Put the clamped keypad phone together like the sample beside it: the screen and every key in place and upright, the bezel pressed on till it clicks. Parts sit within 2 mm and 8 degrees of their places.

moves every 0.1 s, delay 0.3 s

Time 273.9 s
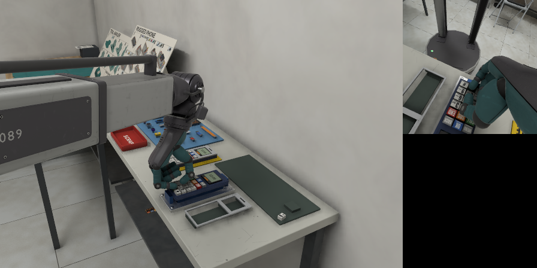C525 R488613410539591484416528454000t517535604i519559604m507536586r491531577l482532569e479556413

R509492497505507497500
R513494495508515496500
R515495495509523498500
R515496496509529500500
R516498496508532501500
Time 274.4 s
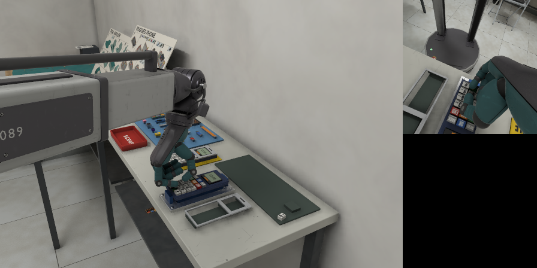C525 R490610409540590485414531459000t517535604i519561604m507537586r491531578l482532570e481553411

R516498495508533502500
R516498495508533503500
R516499495508533504500
R517499494508533504500
R517499494507533505500
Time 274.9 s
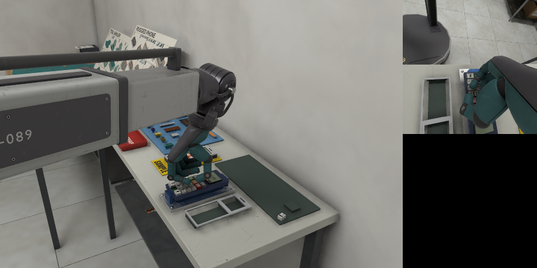C525 R498608407531593479407534515000t517535604i519561604m507537586r491531578l482532570e494549398

R517499494506533506500
R517500494506533506500
R516501494505533506500
R516501494504533506500
R516500494504533506500
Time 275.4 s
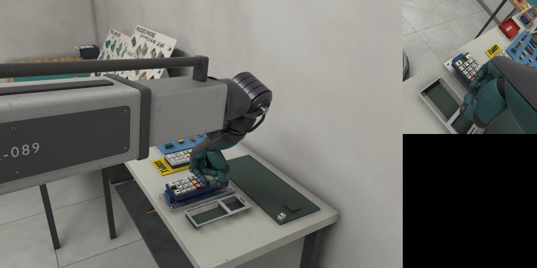C525 R506608404507597479434521572000t517535604i519561604m507537586r491531578l482532570e506550381

R516500494503533507500
R516501494501534507500
R516501494500534507500
R515501494499534506500
R515502494499534505500
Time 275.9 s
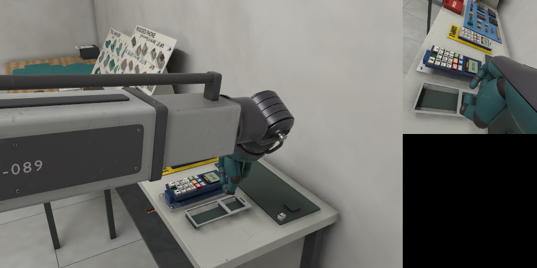C525 R514608402483598489490510599000t517535604i519561604m507537586r491531578l482532570e509552366

R515502494500534502500
R513501493501534499500
R512501494501534497500
R513501494500534497500
R513502494500535497500
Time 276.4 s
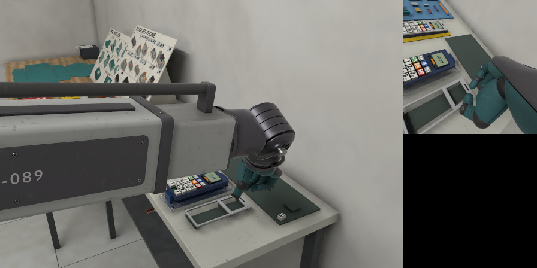C525 R522608399469595505552513584000t517535604i519561604m507537586r491531578l482532570e506553358

R512502495500535497500
R512503496499534497500
R512503496498534497500
R512503496498534496500
R512504496498534497500
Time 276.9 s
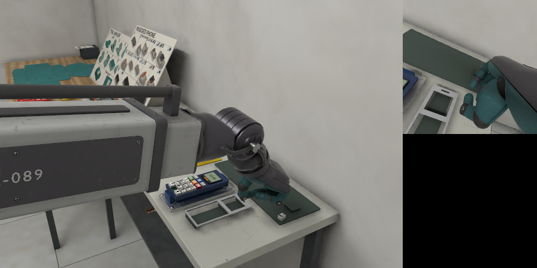C525 R530609396482596523594509533000t517535604i519561604m507537586r491531578l482532570e494554357

R512505497498535497500
R513505497498535497500
R512506497497532498500
R510509498497528499500
R508511498498522499500
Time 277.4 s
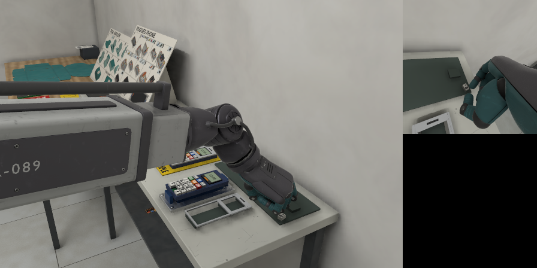C525 R537611394503596527595506468000t517535604i519561604m507537586r491531578l482532570e490557369

R505512499498515500500
R503508500498507500500
hold
hold
hold
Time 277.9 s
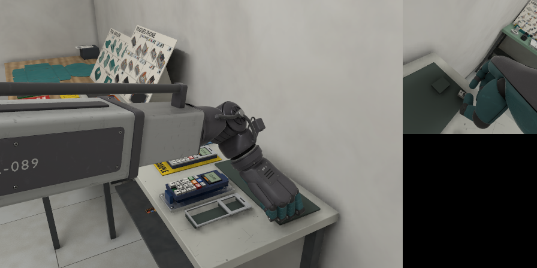C525 R542616392516597519570502428000t517535604i519561604m507537586r491531578l482532570e495562382

R503504503500501500500t500497500i499503501
R505507505
R504508504
R502507501i500501500
hold
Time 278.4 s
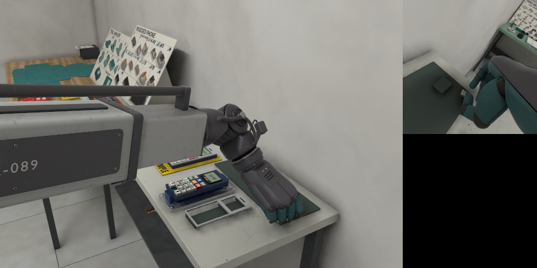C525 R543618393517597518568502426001t517533604i518562605m507537586r491531578l482532570e496563384

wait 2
Rt500504499i500497499
Rt500505500i500495499
hold
Rt500503500i500496499
Ri500498500
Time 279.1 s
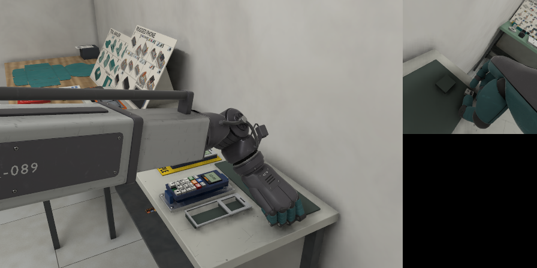C525 R544620394517597518568502426003t517532604i518563605m507537586r491531578l482532570e497565385

Rt500502500
Rt500499499i500498499
Rt501504497i501494497m500498497r500499497l501499498
Rt501508495i502491495m500498496r500499496l502499496
Rt501508495m500498496r500499496
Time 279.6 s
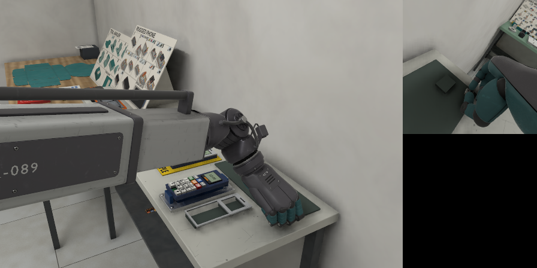C525 R544620393517597518568502426000t517538604i519558604m507537586r491531578l482532570e497565385

Rt501507496i501493496m500498496r500499496l502500496
Rt500505497i500495497m500498496r500499496l501499496
R501499500t500504498i500496498m500499496r500499496l501499496
R500495500t500503498i501497499m500499496r500499496l501499496
R499491500500497501500t500502498i500498499r500499496l500500498
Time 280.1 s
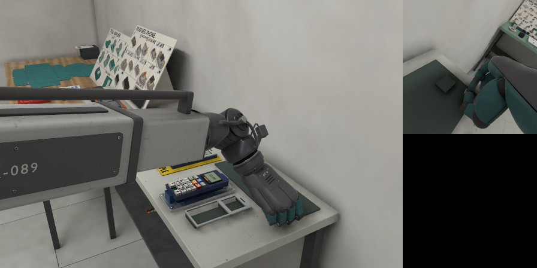C525 R544620393517597518568502426000t518537604i520556603m507534582r492530575l483531566e497565385

R498487501500490501500m500500499r500500498l500501501
R496487501500481501500t500501498i500499499m500501501r500501500l500501504
R493488501501473501500t500501499m500501503r500501502l500501505
R491490502501469501500m500501504r500501503l500501505
R490492503500468502500m500501504
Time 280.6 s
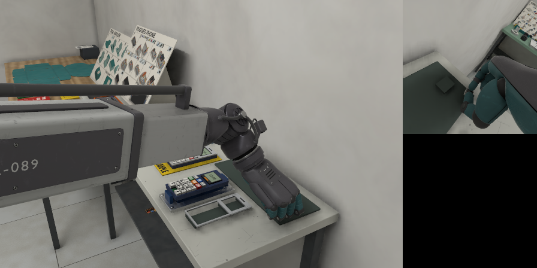C525 R543616394515597519573502431000t518537604i519556604m507533577r492529570l483530561e496562383

R490493503500467502500m500501503r500501502l500501503
R489494503500467502500t500500499i500499500m500501503l500500503
R488495504500467502500
R488496504500467502500r500500501l500500502
R488497504500467502500
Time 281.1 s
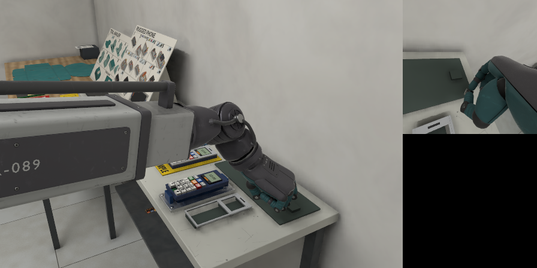C525 R537611395499597523598505482000t518537604i519557603m507534582r492530574l483532566e492556369

R488497505500467502500t500501500
R487498505500467502500r500500499
R487498505499467502500i501498499m500500499r500500498l501500500
R487498506499467502500
R487499506499467502500i500498499
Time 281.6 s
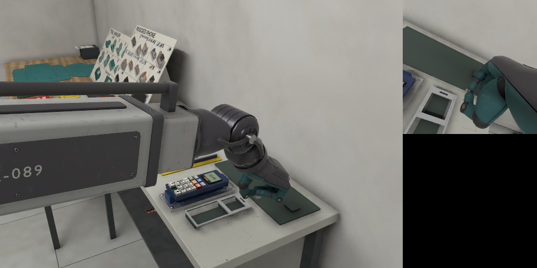C525 R529608397484597516590508544000t518537604i519557604m507535584r492531576l482531568e495553359

R487499505499467502500i500499499m500500501r500500499
R486499505498467502500t500500499r499500500l500501501
R486499506498467501500
R486499506498467501500
R485500506499467500500m499501501
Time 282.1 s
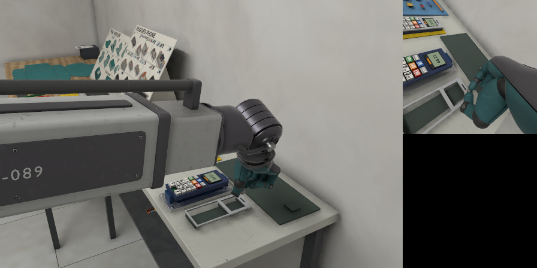C525 R521607399476597501547511588000t518537604i519556604m507535583r492531575l483531568e503552359

R484500506500467497500t500501499
R484499505501468495500t500502499i500498499m500500499r500499499l501500500
R484499505500468495500m500499498r500499498l501500499
R484500505499467495500m500499497r500499497
R484500505498467496500l501500499
